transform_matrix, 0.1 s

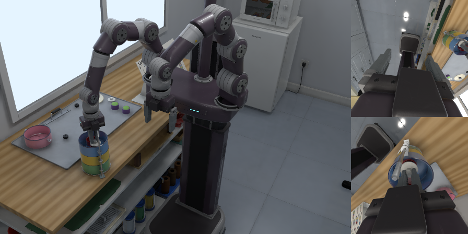R 423 -272 176, -1 0 -100, 87 -50 -1, 14. L 411 58 387, 0 0 -100, 0 -100 0, 94. Base. Camera 1352 652 1174, -72 -41 -56, -51 86 4
right matrix: 0.497 0.867 -0.006 0.423 0.868 -0.497 0.003 -0.272 -0.001 -0.007 -1.000 0.176; gripper: 0.014
left matrix: 1.000 0.000 -0.002 0.411 0.000 -1.000 0.001 0.058 -0.002 -0.001 -1.000 0.387; gripper: 0.094
base: 0.000 0.000 0.000

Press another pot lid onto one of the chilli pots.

right matrix: 0.497 0.868 -0.001 0.422 0.868 -0.497 0.003 -0.272 0.002 -0.002 -1.000 0.163; gripper: 0.000
left matrix: 1.000 0.000 -0.001 0.410 0.000 -1.000 0.001 0.058 -0.001 -0.001 -1.000 0.387
